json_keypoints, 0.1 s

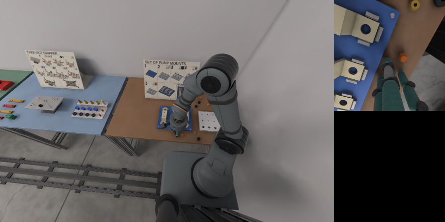R 318 135 871, 0 0 -100, -43 -90 0, 34. Base. Head 5 56. Camera 10 174 1586, 56 5 -83, 9 -100 0
{"arm": {"points": [317.4, 135.1, 990.8, 329.6, 159.4, 870.9, 306.3, 110.7, 870.8]}, "base": [0.0, 0.0, 0.000], "head": [0.086, 0.977]}

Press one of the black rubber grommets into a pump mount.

{"arm": {"points": [317.8, 135.6, 990.1, 330.1, 160.2, 870.2, 306.8, 111.5, 870.0]}, "base": [0.0, -0.1, 0.000]}
